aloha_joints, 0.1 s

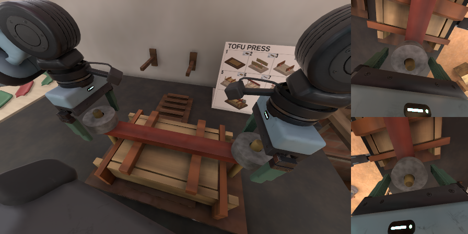R joints 143 29 -86 115 110 -94 -11, 419 -79 170, -1 1 -100, 99 14 -1, 106. L joints 144 72 -84 133 111 -103 -20, 366 307 168, -1 0 -100, -99 -12 1, 106. Torso joints 267. Base. Head 22 46. Camera 230 30 418, 64 26 -72, 38 -93 0
[2.510, 1.261, -1.464, 2.320, 1.938, -1.803, -0.343, 0.96, 2.494, 0.499, -1.508, 2.002, 1.914, -1.637, -0.188, 0.97, 0.267, 0.000, 0.000, 0.000, 0.385, 0.803]

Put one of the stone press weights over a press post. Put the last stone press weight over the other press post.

[2.573, 1.253, -1.483, 2.294, 1.977, -1.825, -0.351, 0.96, 2.517, 0.501, -1.487, 1.984, 1.944, -1.662, -0.197, 0.97, 0.266, 0.000, 0.000, 0.000, 0.384, 0.804]
